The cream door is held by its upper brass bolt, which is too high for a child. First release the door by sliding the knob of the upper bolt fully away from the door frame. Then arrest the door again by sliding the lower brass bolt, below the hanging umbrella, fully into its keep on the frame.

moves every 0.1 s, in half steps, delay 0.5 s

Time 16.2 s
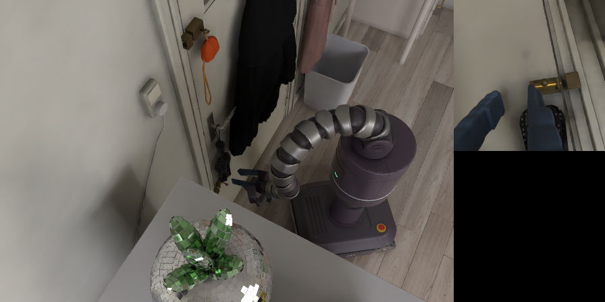C561 R477993477427553543449500414040e528893433

hold
hold
R503498499
hold
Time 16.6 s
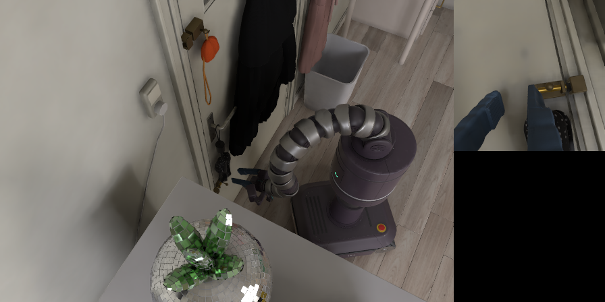C561 R476994479427553543450500414040e527895437

hold
R482506506
R467516512
R472516515
R484510508
R489502500
R490500492
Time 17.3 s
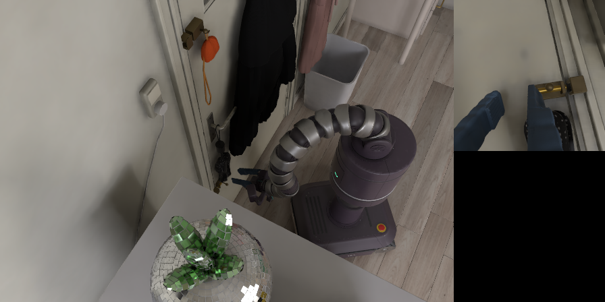C561 R477994479427553543450500414040e527895437

R491498485
R491498485
R486496481
R485496479
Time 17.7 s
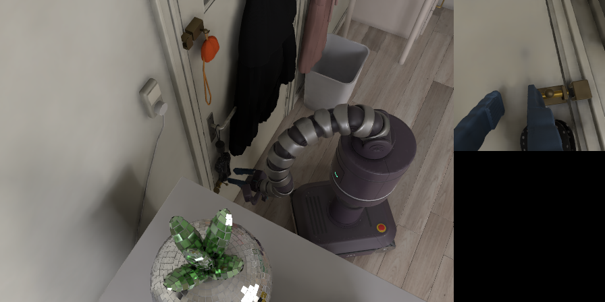C561 R470998481427553543450500414040e524898443

R488498478
R489498478
R491498481
R492498482
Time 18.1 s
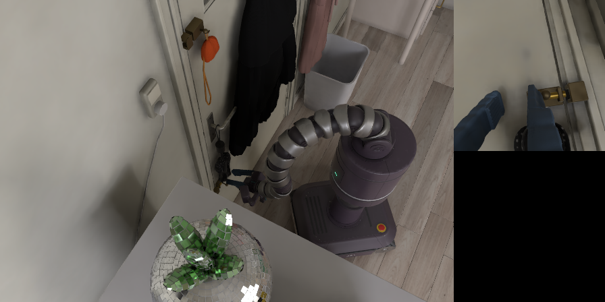C561 R468998479427553543449500414040e524898441

R493498480
R491498479
hold
hold
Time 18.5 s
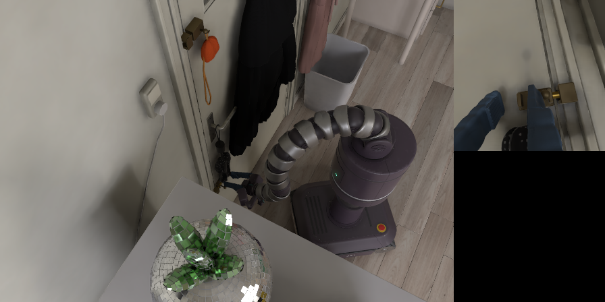C561 R466998476427553543449500414040e523898439

hold
R498496490500496500540e502498510
R503496499498496499540
R505498504497496501540
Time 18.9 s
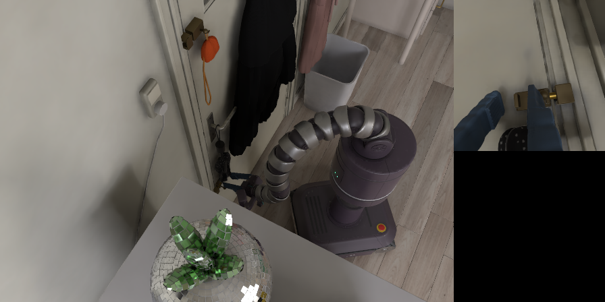C561 R465998475427553544448500414040e523898437

R507496503500498500540
R517488496500500500540
R530478486500500500540
R545466480500500500540
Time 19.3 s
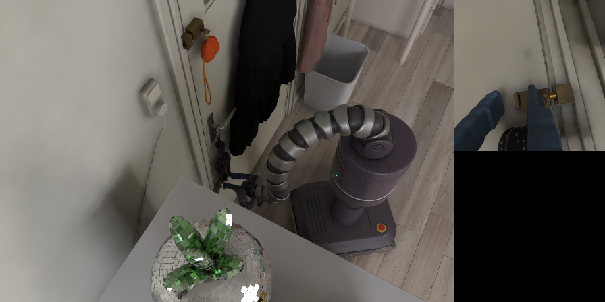C561 R466998475427553544449501414040e523898438

R555456473500502500539
R557446467
R556446469
R545456475
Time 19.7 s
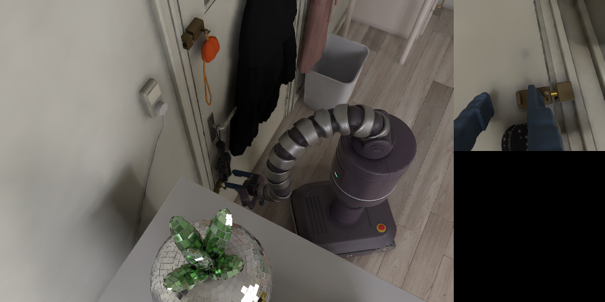C561 R468996474426553542450500413067e524897439

R530468486
R515484495502502501500
R507494499
hold
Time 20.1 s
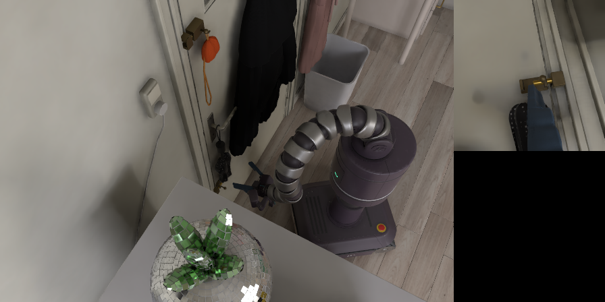C561 R478989469426553541451499413116e532889426

hold
hold
hold
hold
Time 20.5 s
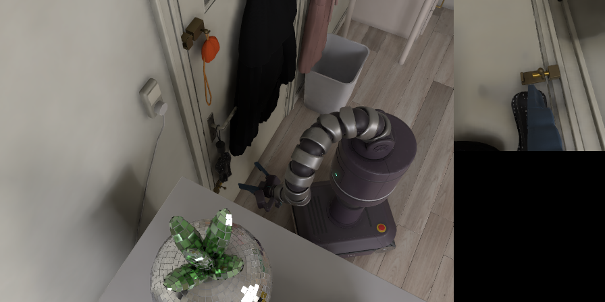C561 R485982465426553542450499413116e540885415

hold
hold
hold
hold
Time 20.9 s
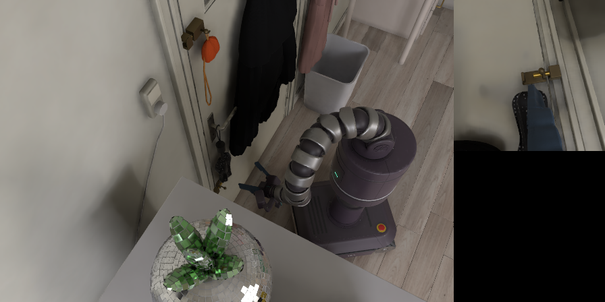C561 R485982465426553542450500413116e540885414

hold
hold
hold
hold
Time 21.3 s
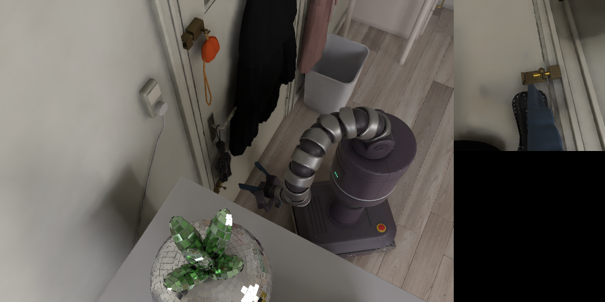C561 R485982465426553542450500413116e540885414

done
